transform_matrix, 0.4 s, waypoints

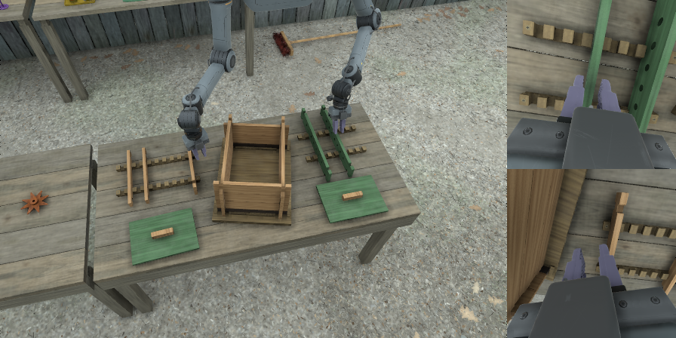R 442 -431 187, 6 6 -100, 29 -96 -4, 24. L 374 235 103, 34 0 -94, 0 -100 0, 24. Base. Camera 1382 -411 1390, -56 13 -82, 22 98 0
right matrix: 0.956 0.286 0.061 0.442 0.283 -0.957 0.059 -0.431 0.075 -0.039 -0.996 0.187; gripper: 0.024
left matrix: 0.941 0.003 0.339 0.374 0.003 -1.000 0.002 0.235 0.339 -0.001 -0.941 0.103; gripper: 0.024
base: 0.000 0.000 0.000

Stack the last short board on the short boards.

right matrix: 1.000 -0.002 0.001 0.376 -0.002 -1.000 0.001 -0.480 0.001 -0.001 -1.000 0.100
left matrix: 0.941 0.003 0.340 0.374 0.003 -1.000 0.002 0.235 0.340 -0.001 -0.941 0.103
